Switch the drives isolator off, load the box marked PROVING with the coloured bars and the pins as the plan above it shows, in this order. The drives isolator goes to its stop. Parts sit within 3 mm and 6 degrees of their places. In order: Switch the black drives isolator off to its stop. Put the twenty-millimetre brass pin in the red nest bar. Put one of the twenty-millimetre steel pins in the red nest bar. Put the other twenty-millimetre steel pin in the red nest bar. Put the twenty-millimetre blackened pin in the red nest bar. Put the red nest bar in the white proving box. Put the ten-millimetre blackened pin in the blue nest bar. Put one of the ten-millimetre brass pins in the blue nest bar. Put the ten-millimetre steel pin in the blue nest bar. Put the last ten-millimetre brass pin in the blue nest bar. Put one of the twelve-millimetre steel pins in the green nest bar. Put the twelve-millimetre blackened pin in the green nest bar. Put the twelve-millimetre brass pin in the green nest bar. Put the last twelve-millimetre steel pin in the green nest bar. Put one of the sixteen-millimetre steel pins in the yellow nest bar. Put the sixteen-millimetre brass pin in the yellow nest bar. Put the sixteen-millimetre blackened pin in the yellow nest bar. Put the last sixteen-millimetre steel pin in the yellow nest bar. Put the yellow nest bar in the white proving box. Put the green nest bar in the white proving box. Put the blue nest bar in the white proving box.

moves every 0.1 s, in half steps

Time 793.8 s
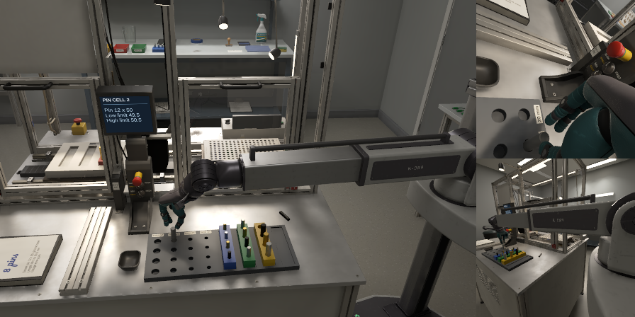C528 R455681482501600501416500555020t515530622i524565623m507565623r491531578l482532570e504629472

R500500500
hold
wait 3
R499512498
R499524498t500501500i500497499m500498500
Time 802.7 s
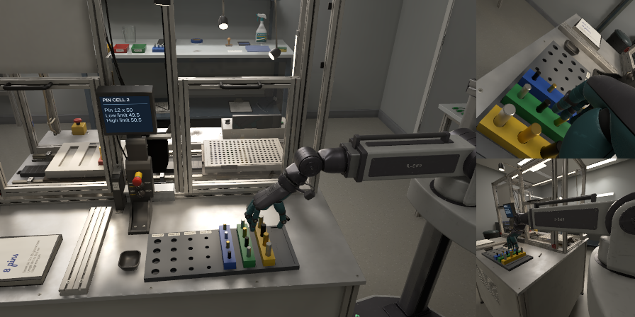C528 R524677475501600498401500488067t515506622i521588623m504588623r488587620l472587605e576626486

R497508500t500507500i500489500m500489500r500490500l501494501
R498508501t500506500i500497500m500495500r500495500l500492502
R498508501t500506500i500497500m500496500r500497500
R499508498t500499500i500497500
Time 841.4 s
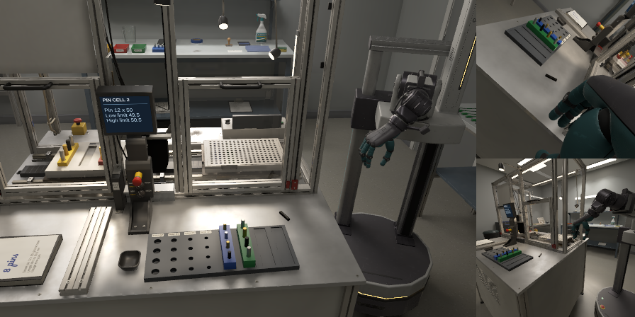C528 R617655530500600500401500484040t515520622i521575623m504575623r488575619l472577607e655608560

B559519461
B557518462
B554518463
B552518465
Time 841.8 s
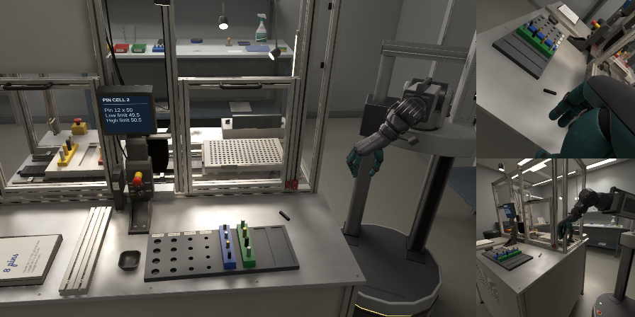C528 R602655514500600500400500495040t515520622i521575623m504575623r488575619l472577607e643608540

B550517467
B548516468
B545515470
B542514472
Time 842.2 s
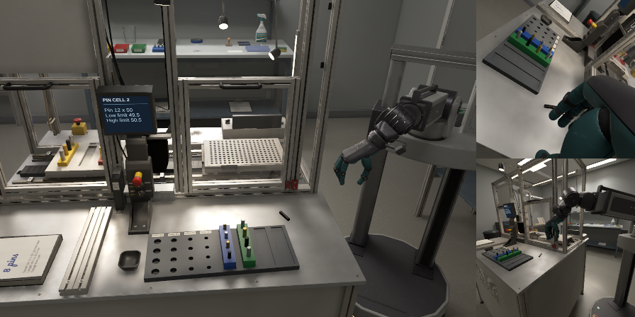C528 R589655502500600500400500505040t515520622i521575623m504575623r488575619l472577607e633608524

B539513473
B536513475
B534512477
B531511479
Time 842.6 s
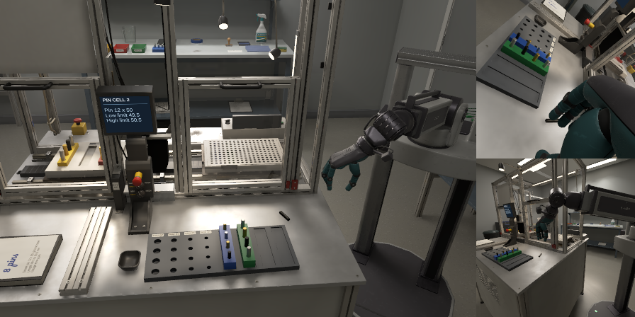C528 R578655494500600500401500513040t515520622i521575623m504575623r488575619l472577607e623608512

B528509481
B524508484
B521508486
B518507488
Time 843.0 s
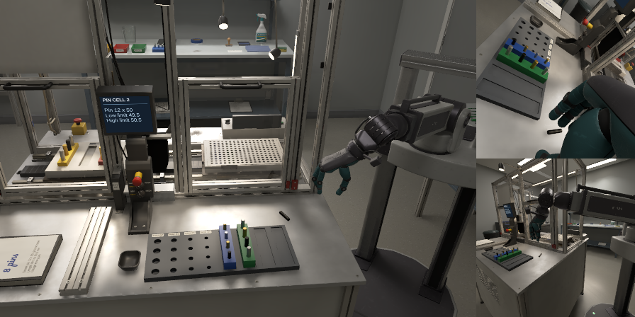C528 R570655490500600500402500518040t515520622i521575623m504575623r488575619l472577607e616608505

B515505490
B512504492
B509503494
B505502496
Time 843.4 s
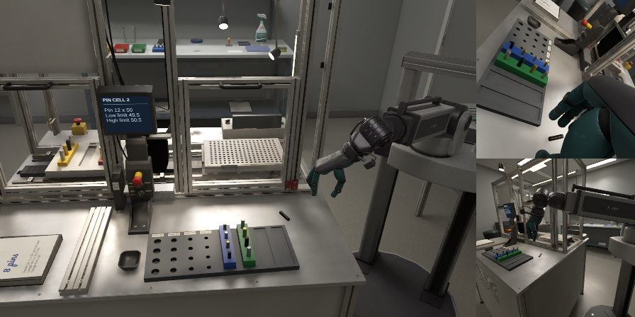C528 R566655487500600500402500520040t515520622i521575623m504575623r488575619l472577607e612608502

hold
hold
hold
hold
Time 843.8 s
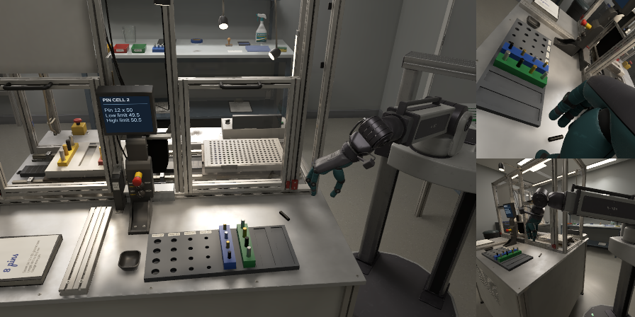C528 R566655487500600500402500520040t515520622i521575623m504575623r488575619l472577607e612608501

hold
R479506493500498500500
R457512488500494500500
R433518484500490500500
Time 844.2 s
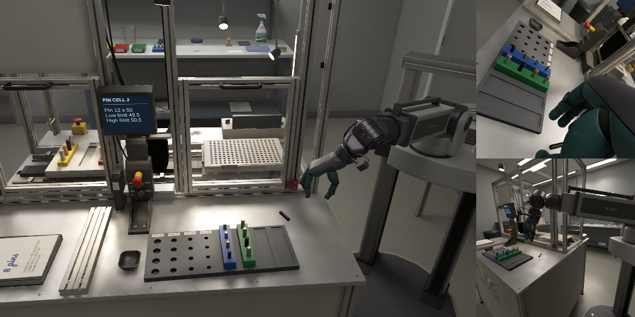C528 R560656486500600500402500517040t515520622i521575623m504575623r488575619l472577607e608609501

R417522479497486500500
R409526476497486500500
R409526476498486501500
R409528476498484501500
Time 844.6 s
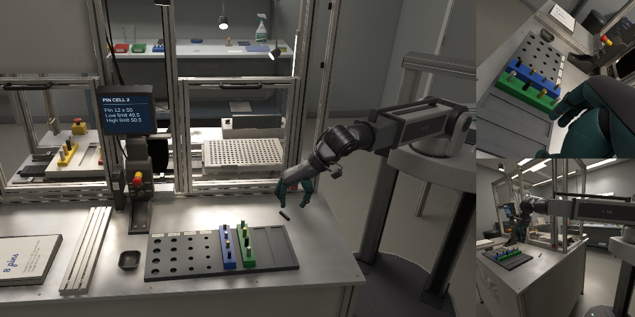C528 R541662481501600499400501507040t515520622i521575623m504575623r488575619l472577607e591613498

R409528476498484501500
R409530476498486501500
R410532477498486501500
R413536478498486501500
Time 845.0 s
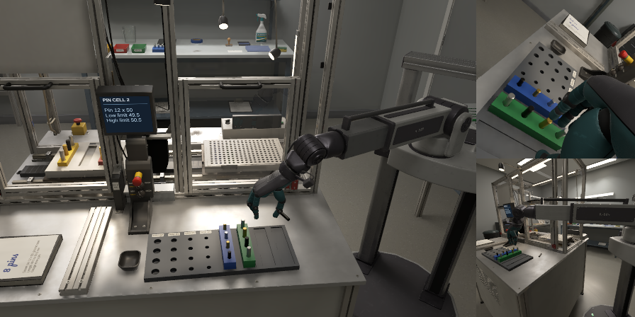C528 R523668477501600499400501497040t515520622i521575623m504575623r488575619l472577607e572618495

R418542478497488503500
R441540484497490503500
R464536490498494501500
R483522495
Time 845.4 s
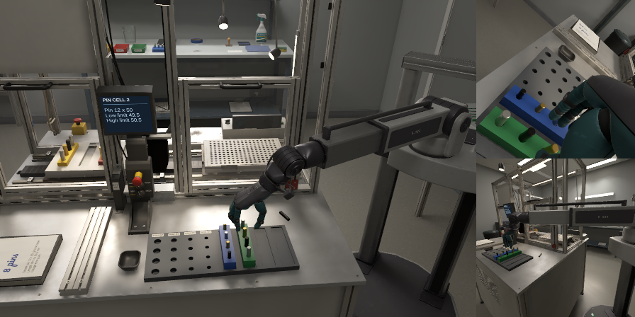C528 R510677474501600498401501489040t515520622i521575623m504575623r488575619l472577607e559625494

hold
hold
hold
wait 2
R502500499
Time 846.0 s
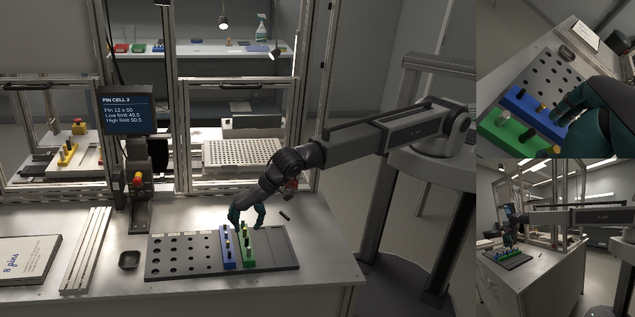C528 R510677474500600498401500489040t515520622i521575623m504575623r488575619l472577607e558626494

hold
hold
hold
R499520498
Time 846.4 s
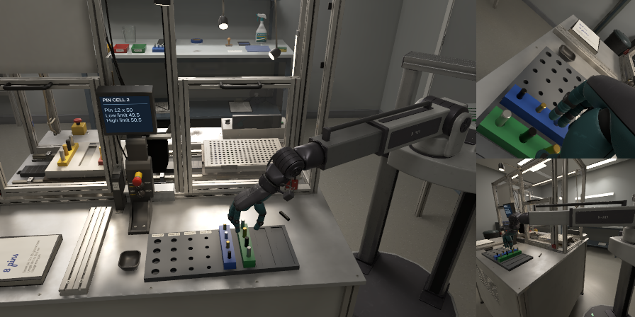C528 R510677474500600498401500489040t515520622i521575623m504575623r488575619l472577607e559626494

R499542498
R500552500
R500552500t500502500i500495500m500497500r500499500l500498500
R500546500t500505500i500492500m500494500r500495500l500494500
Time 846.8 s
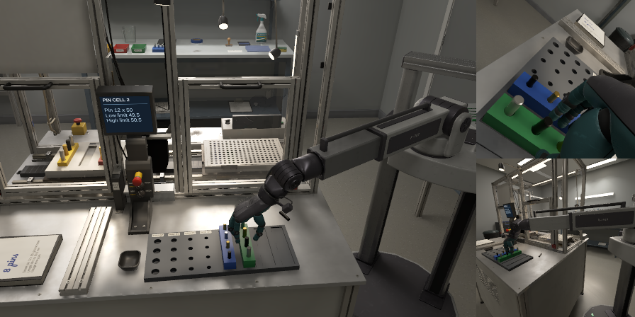C528 R510687474500600498401500489039t515520622i521574623m504574623r488575619l472577607e558635494

R499538498t500505500i500492500m500494500l500496500
R500522500t500505500i500497500m500499500r500495500l500495500
R500510500t500506499i500493499m500498499r500495500l500494500
Rt502521493i499485497m500493498r500492499l500492500
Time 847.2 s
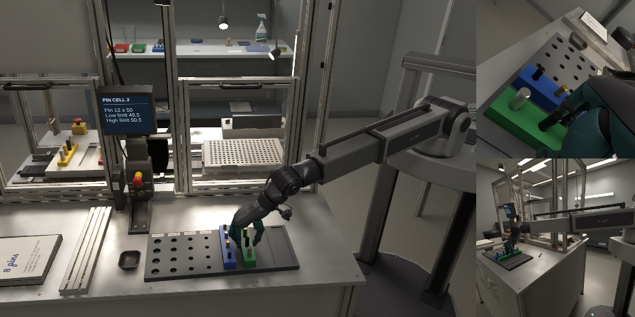C528 R510692474500600497401500489030t515524622i521569624m504570623r487569620l472568607e558639494

Rt504533485i499477493m500488496r500495499
Rt504536483i499477493r500495499
Rt504536484i499476493m500489496l500498500
hold
Rt504533486i499477494r501494499
Rt503530488i500479495m501490497r501495499
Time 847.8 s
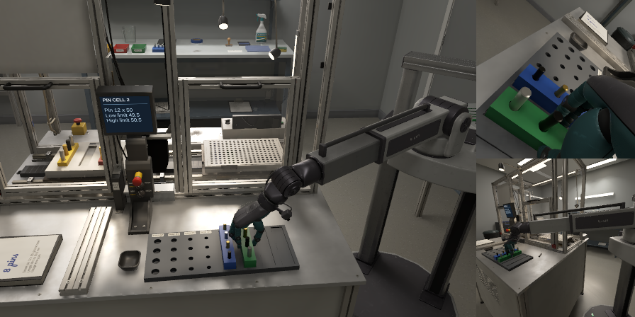C528 R510692474500600498401500489028t515525622i521568623m504569623r487569620l472563607e558639494

R500502500t503527490i500481496m501492498
R500500500t502523492i499484496m500493498r500496499
R500486500t501520493i499485496m500494498
R503468500t501518494i499487497
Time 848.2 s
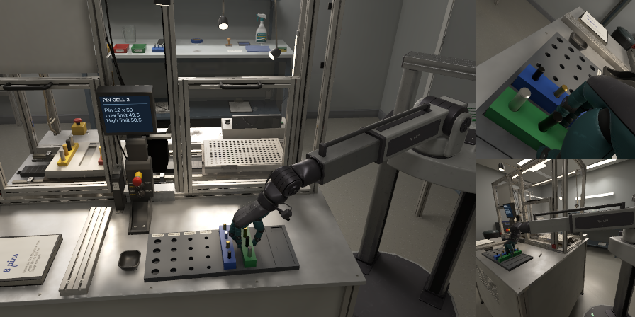C528 R510692474500600498401500489029t515525622i521568623m504569623r487569620l472563607e558638494

R516454500500504500500t501517495m500495499r500497499
R531448503500510500500t502521493i499486497m500494498r500497499
R547450504500514500500t502525491i499484496m500493498r501497499
R556456506499516498500t502527490i500483496
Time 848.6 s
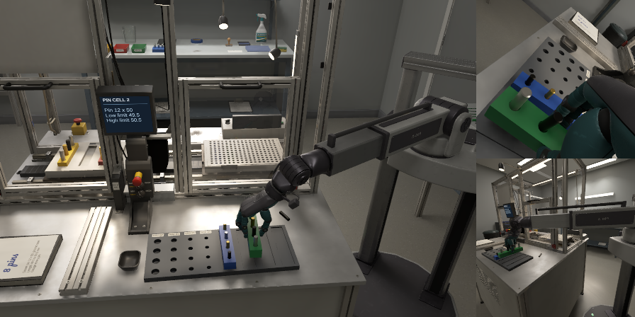C528 R516682474500600497400500495029t515524622i521568623m504568623r487568619l472563607e565630493

R563462508499518498500t502528490i500482496
R565466507502518499500m500493498
R565468507502518499500
R565470507499518498500t502526491i499483496
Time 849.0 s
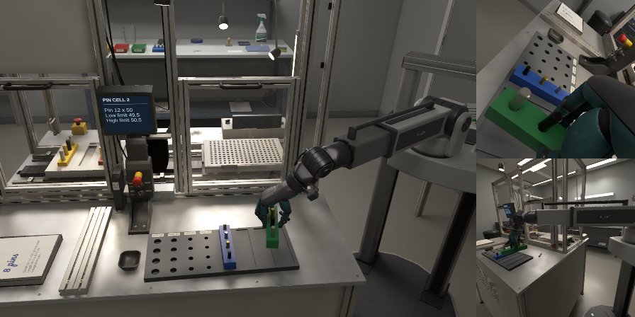C528 R530674476500600497400500509028t515525622i521568623m504568623r488569619l472563607e579624493

R566470509499520498500t502524492
R567472507502520499500t501522492i499485496m500494498
R567474507502518499500t501521493i499485497r500498499
R566472506500518497500i499486497
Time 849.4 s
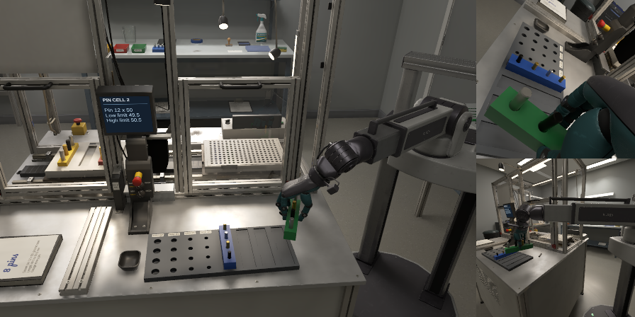C528 R543669477499600497402500522028t515524622i521568623m504568623r488569619l472563607e592619492

R565472507500520497500t501522493
R566474509502520499500t501521493m501495498r500499500
R567474507502518499500
R567474507500518497500t501520494i500486497
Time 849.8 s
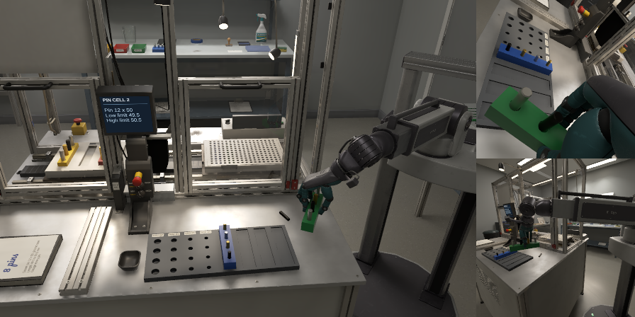C528 R558664479499600497406500535029t515524622i520568623m504569623r488569619l472563607e605615491

R566474506499520498500t501521493i500485497m500494498r500498500
R565474507499520498500t501522492
R566476509500518497500
R565476507500518497500t502523492r500497499
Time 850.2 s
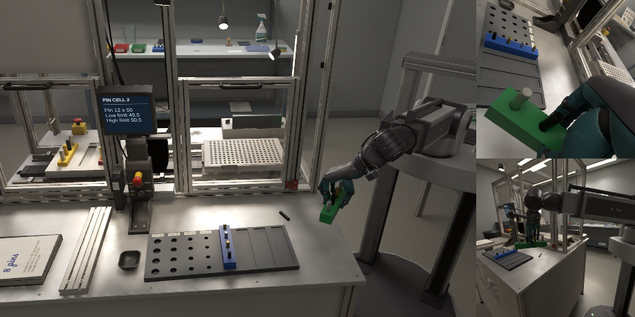C528 R574658480499600496413501550029t515525622i521568623m504569623r488569620l472563607e617610490

R559478506502516499500
R548482505502514499500
R525488503500508497500
hold
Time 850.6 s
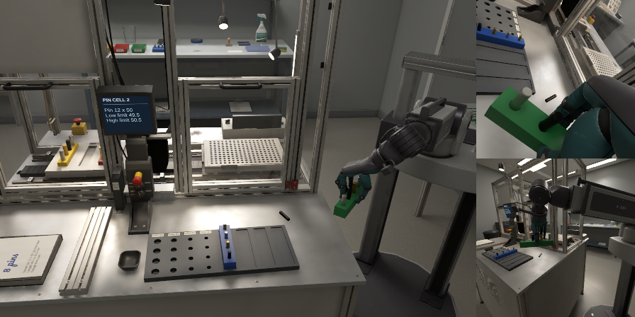C528 R584654482499600496419501558029t515525622i521568623m504569623r488569619l472563607e625608490

R499498498
hold
hold
B498499501
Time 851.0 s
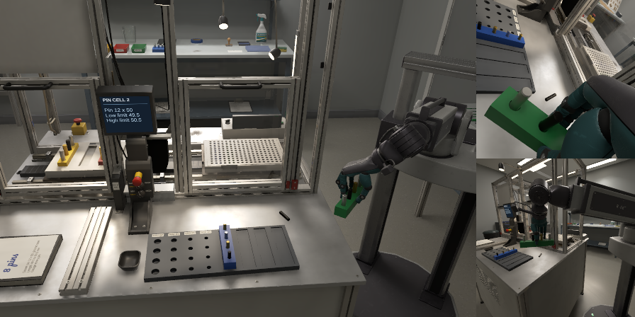C528 R585654481499600496419502558029t515525622i521568623m504569623r488569619l472563607e625607490

B495498502
B492496504
R498498501 B489494506
B485492508
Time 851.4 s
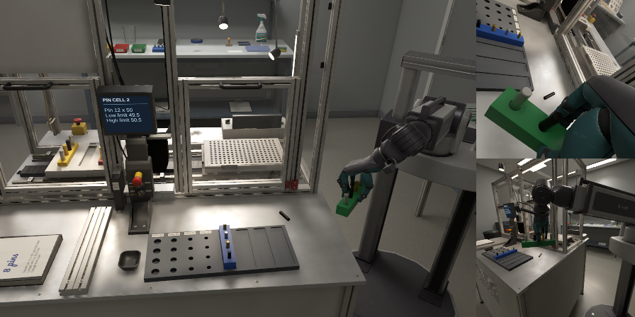C528 R586654483499600496418502557029t515525622i521568623m504569623r488569619l472563607e626608492

B481490509
B478488511
B475487513
B472485515
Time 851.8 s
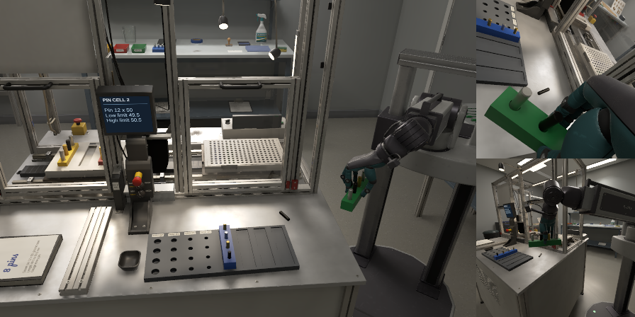C528 R591654491500600496416502554029t515525622i521568623m504569623r488569619l472563607e631608501

B468483516
B465481518
B462480519
B460479521
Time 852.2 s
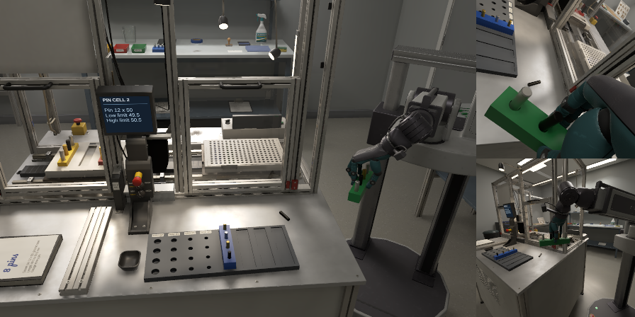C528 R598654502500600496413502550029t515525622i521568623m504569623r488569619l472563607e637608514

B457477522
B454475523
B452474525
B450472527
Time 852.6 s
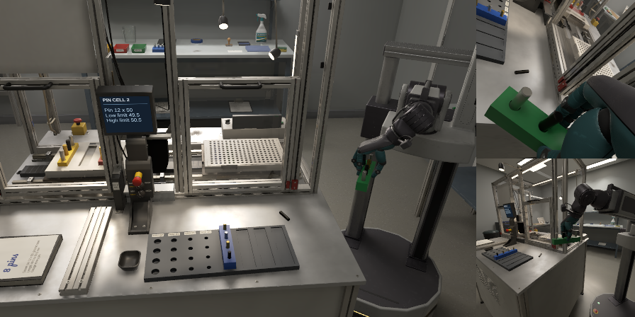C528 R607654518500600496410502544029t515525622i521568623m504569623r488569619l472563607e645608533

Rt501522492i500484496 B447471527
B445470528
B443469529
Rt501525491i499484496m501493498 B442468530
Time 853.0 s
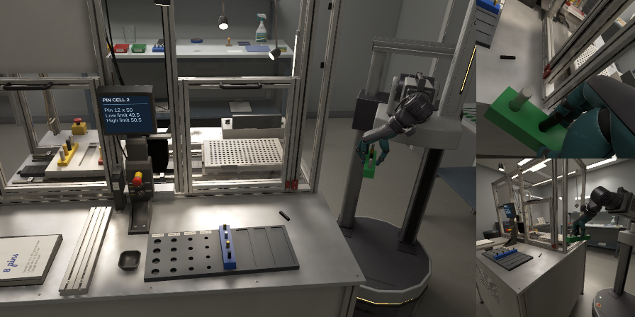C528 R616654538500600496407502536029t515524622i522568623m504569623r488569619l472563607e653608556

Rt502528490i499482496 B440467531
Rm500492498 B439466532
B438466532
Rt502527491m500493498 B436465533
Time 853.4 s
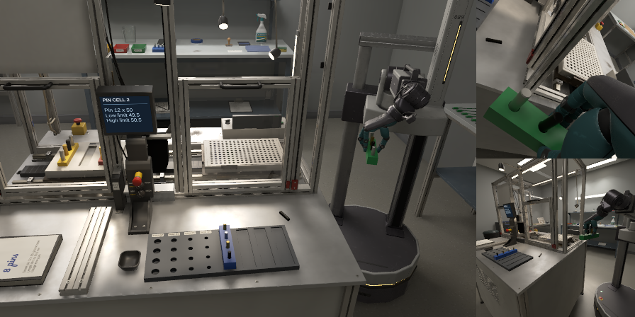C528 R624654558501600496404502528028t515525622i522568623m504569623r488569619l472563607e659608582

Rt502524492i499484496 B435464534
Rt502522493i499485497m500494498 B435464534
Rt502520494i499486497m500495498r500498500 B434464534
Rt501519494i499487497 B433463534
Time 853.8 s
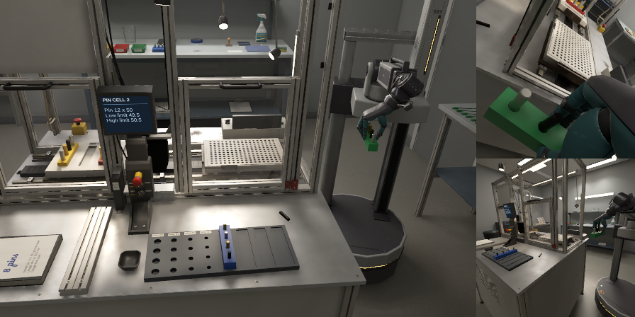C528 R631654586501600496401502517029t515524622i521567623m504568623r488569619l472563607e663608611

Rt501518495i499489498m500496499 B433463534
B434463535
B434463535
B434463534
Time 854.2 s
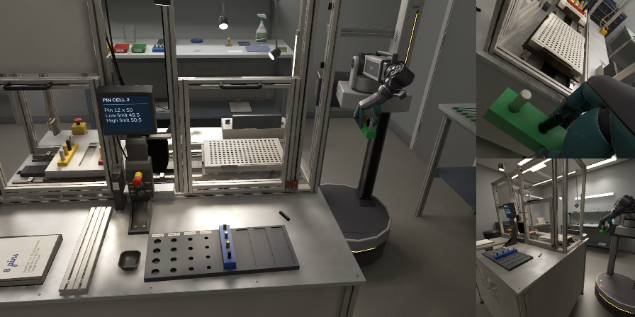C528 R634654613502600496400502506029t514523622i521567623m504568623r487569619l472563607e664608641

Rt502518495 B434464534
B435464534
B436465533
B437465532
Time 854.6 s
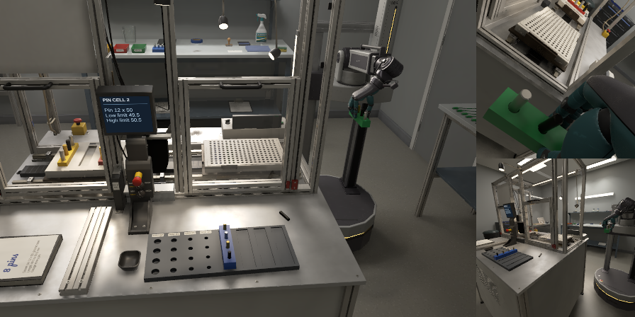C528 R635654639502600496400502496029t514523622i521567623m504568623r487569619l472563607e662608670

B438466532
B440467531
B441468531
B442468530
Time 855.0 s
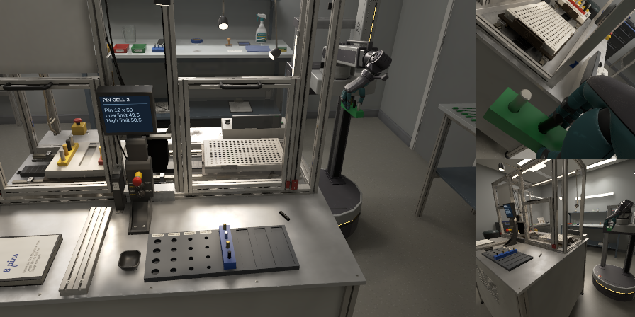C528 R634654663502600497401502486029t514523622i521567623m504568623r487569619l472563607e657608696

B444469529
B447471527
B449472526
B451473525
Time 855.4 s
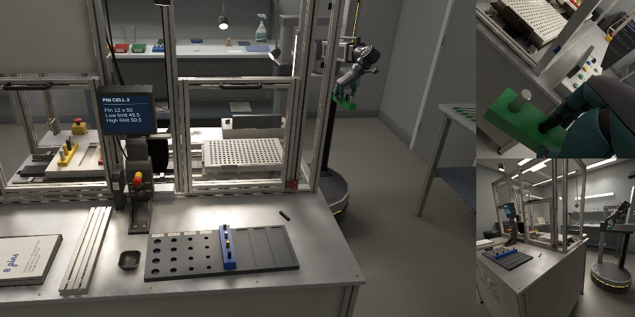C528 R630654682503600497402502479029t514523622i521567623m504568623r487569619l472563607e651608719

B453475524
B456476523
B459478522
B461479520
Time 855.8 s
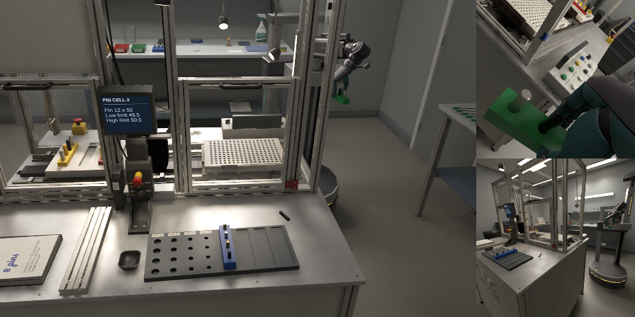C528 R626654702503600497404502471029t514523622i521567623m504568623r487569619l472563607e644608738

B464481518
B467482517
B470484516
Rt503518495i500490498m500497499 B473486514
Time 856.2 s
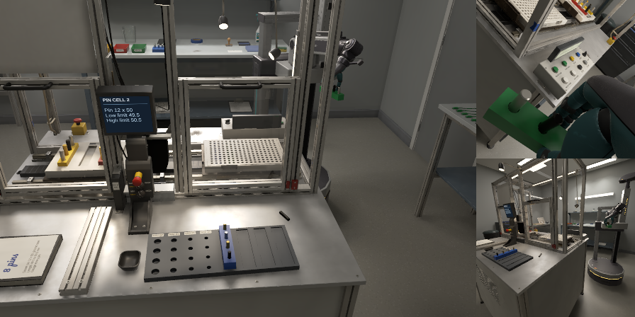C528 R622654713503600497406502467029t514523622i521567623m504568623r487569619l472563607e638608752

B477488512
B480489510
B483491508
Rt502519494 B487493507
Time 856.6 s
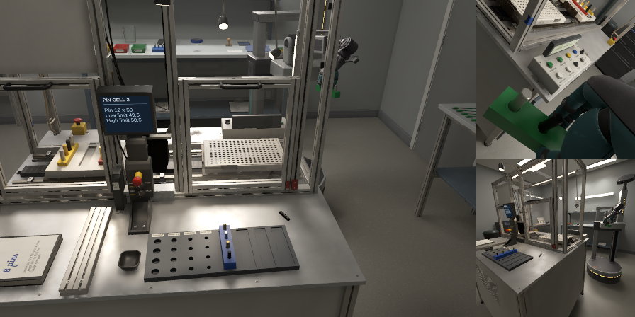C528 R619654722503600497407502463029t515523622i521567623m504568623r487569619l472563607e634608760

B490495505
B493497503
Rt502521494i499488498m500496499r500498499
Rt502521493
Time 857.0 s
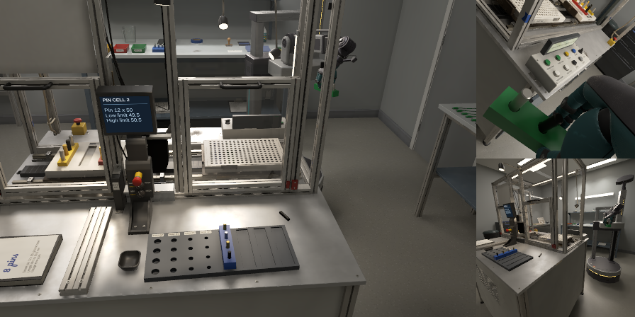C528 R618654725503600497407502462029t515523622i521567623m504568623r487569619l472563607e633608763

hold
Rt502520494r500499500
hold
hold
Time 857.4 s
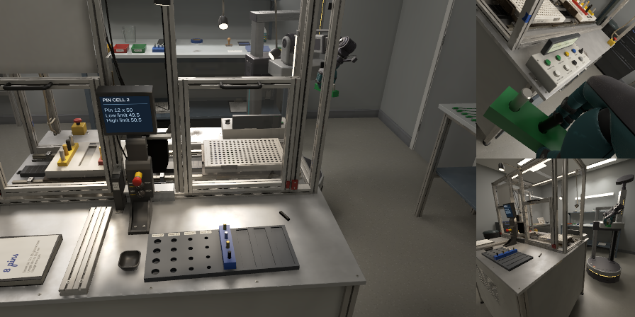C528 R618654725503600497407502462029t515523622i521567623m504568623r487569619l472563607e633608763

hold
B499497501
B498493502
B497489503
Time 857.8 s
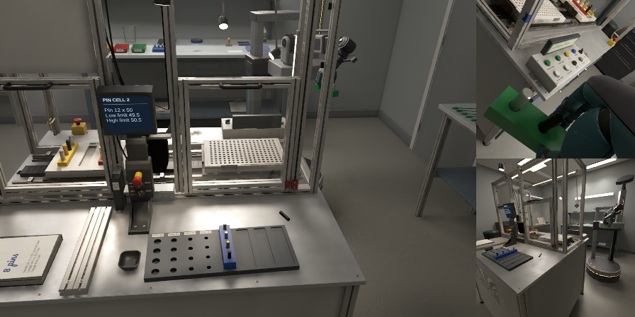C528 R618654725503600497408502462029t515523622i521567623m504568623r487569619l472563607e632608763

B496485504
B495481505
B494477505
B493474506
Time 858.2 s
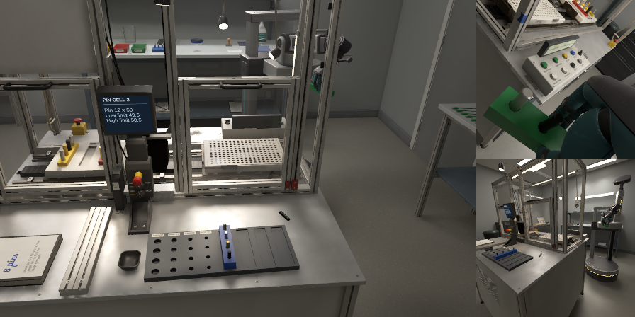C528 R611654724503600497408502461029t515523622i521567623m504568623r487569619l472563607e625608763

B492470508
B491466509
B490463510
B490459511
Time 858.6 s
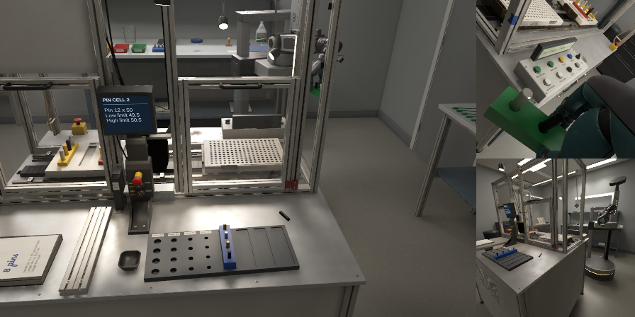C528 R600654723503600497409502458029t515523622i521567623m504568623r487569619l472563607e613608762

B489456511
B488453512
B487451513
B486448513
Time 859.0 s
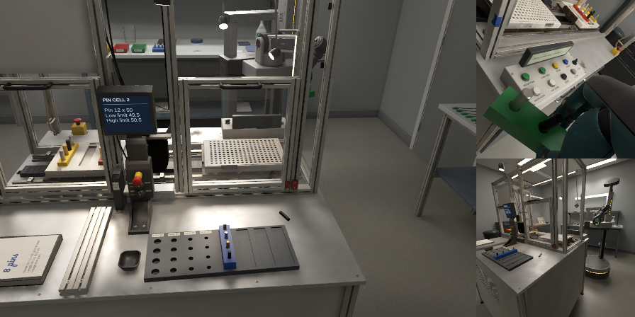C528 R585654721503600498411502455029t515523622i521567623m504568623r487569619l472563607e596608760

B486446514
B486443515
B485441515
B484440515
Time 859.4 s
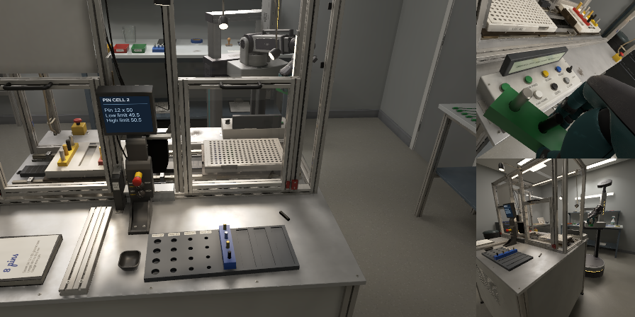C528 R566654718503600498413502451029t515523622i521567623m504568623r487569619l472563607e575608758

B484439516
B484437516
B484436516
B483435517
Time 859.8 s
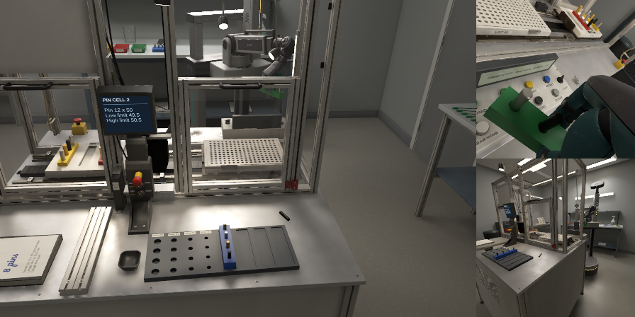C528 R545654713503600498415502447029t515523622i521567623m504568623r487569619l472563607e553608754

B483435517
B483434517
B484434517
Rt501519494i499489498 B484435517
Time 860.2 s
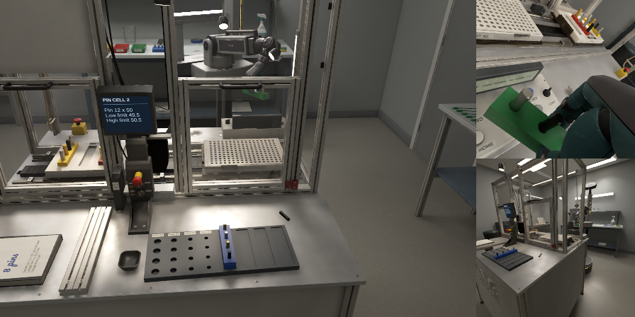C528 R524654708504600498418502443029t515523622i521567623m504568623r487569619l472563607e529608748

B484436516
B483437516
B484438516
B484439516
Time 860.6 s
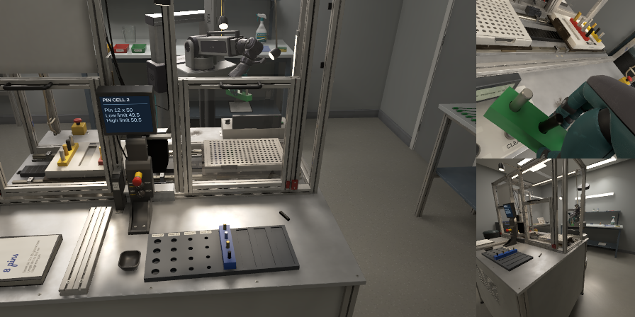C528 R503654701504600498421502439029t515523622i520567623m504568623r487569619l472563607e507608742

B485440515
B485442515
B486444515
B486446514
